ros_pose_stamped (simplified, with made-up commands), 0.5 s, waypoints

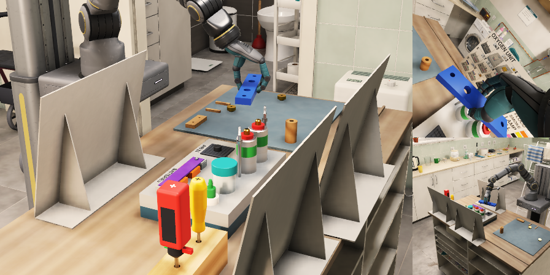R 589 -157 226, -2 1 -100, 98 21 -1, 31, tips 12 17 104, 20 60 106, 5 60 106. Base. Camera 1119 -1451 689, -41 82 -39, 90 44 -1
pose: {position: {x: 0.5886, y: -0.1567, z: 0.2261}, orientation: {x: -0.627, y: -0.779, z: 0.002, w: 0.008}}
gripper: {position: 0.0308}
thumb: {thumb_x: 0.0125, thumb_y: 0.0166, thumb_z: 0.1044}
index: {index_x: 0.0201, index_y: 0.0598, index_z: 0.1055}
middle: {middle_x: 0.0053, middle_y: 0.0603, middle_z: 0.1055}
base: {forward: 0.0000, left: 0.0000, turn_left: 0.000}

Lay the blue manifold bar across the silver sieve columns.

pose: {position: {x: 0.6258, y: -0.2237, z: 0.2075}, orientation: {x: -0.712, y: -0.702, z: 0.004, w: 0.008}}
gripper: {position: 0.0162}
thumb: {thumb_x: 0.0145, thumb_y: 0.0333, thumb_z: 0.1007}
index: {index_x: 0.0190, index_y: 0.0499, index_z: 0.1034}
middle: {middle_x: 0.0050, middle_y: 0.0523, middle_z: 0.1032}
base: {forward: 0.0000, left: 0.0001, turn_left: 0.000}
